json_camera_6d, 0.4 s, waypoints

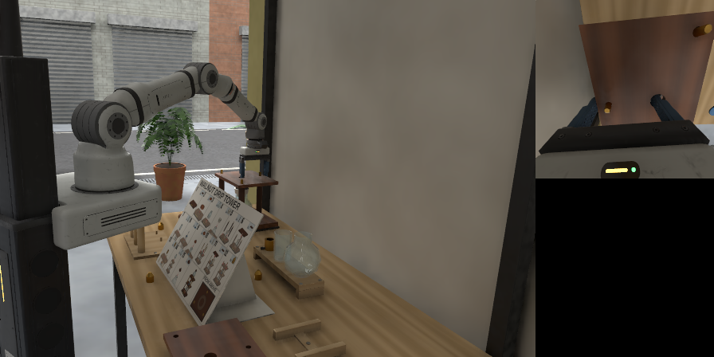R -55 -6 1766, -4 98 22, -87 7 -48, 94. Base. Camera 1293, 3 -97 -22
{"arm": {"position": [-0.055, -0.006, 1.766], "rotation": [0.484, 0.207, -0.850, -0.875, 0.074, -0.479], "gripper": 0.094}, "base": [0.000, 0.000, 0.000]}

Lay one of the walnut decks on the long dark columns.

{"arm": {"position": [-0.055, -0.006, 1.766], "rotation": [0.483, 0.202, -0.852, -0.875, 0.079, -0.478], "gripper": 0.104}, "base": [0.000, 0.000, 0.000]}
